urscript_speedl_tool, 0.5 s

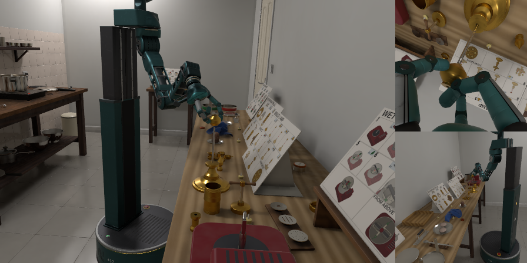R 62 265 1127, 48 84 -26, 32 11 94, 43, tips 0 -30 143, -19 -11 99, -32 19 156. Base. Camera 535, 1 26 96, 100 -4 0

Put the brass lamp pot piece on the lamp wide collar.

speedl(in_tool([0.015, 0.002, 0.022, 0.00, 0.00, 0.00]), a=5)
rq_move(206)
set_thumb([0.000, 0.000, 0.000])
set_index([0.000, 0.000, 0.000])
set_middle([0.000, 0.000, 0.000])
set_base([0.000, 0.000, 0.000])
